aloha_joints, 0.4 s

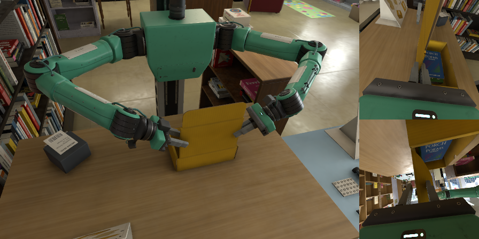R joints 97 50 -99 97 -35 50 -66, 613 -115 177, -1 85 -53, -100 -1 1, 35. L joints 93 48 -96 97 140 -48 -62, 612 88 162, -1 -85 -53, -100 1 0, 5. Torso joints 508. Base. Camera 1120 -268 750, -71 20 -67, 25 97 3
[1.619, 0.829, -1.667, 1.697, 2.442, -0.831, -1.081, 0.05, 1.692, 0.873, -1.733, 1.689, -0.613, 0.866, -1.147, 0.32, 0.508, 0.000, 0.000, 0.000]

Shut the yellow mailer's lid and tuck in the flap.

[1.618, 0.830, -1.668, 1.698, 2.441, -0.828, -1.079, 0.00, 1.850, 0.817, -1.750, 1.531, -0.685, 1.099, -1.030, 0.28, 0.508, 0.000, 0.000, 0.001]
